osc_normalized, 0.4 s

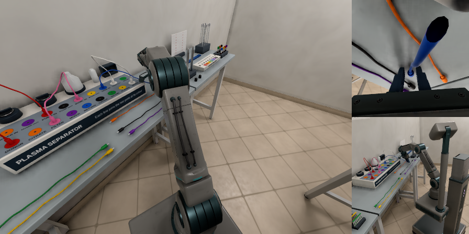R 638 -188 15, -2 -44 -90, 100 -7 1, 24. Base. Camera -5 110 451, 64 -35 -69, -49 -87 0

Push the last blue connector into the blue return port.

[0.002, -0.003, 0.006, -0.003, -0.002, 0.000, 1.00, 0.000, 0.000, 0.000]
